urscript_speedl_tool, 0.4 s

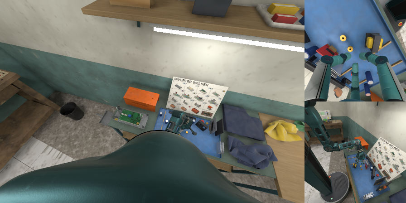R 227 791 257, 0 100 0, -100 0 -3, 25, tips 0 -21 152, 18 10 152, -18 10 152. Base. Camera 852, 0 84 54, 100 0 0

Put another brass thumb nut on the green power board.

speedl(in_tool([0.007, -0.043, 0.039, -0.01, 0.00, 0.14]), a=5)
rq_move(211)
set_thumb([0.000, 0.000, 0.000])
set_index([0.000, 0.000, 0.000])
set_middle([0.000, 0.000, 0.000])
set_base([0.000, 0.000, 0.000])
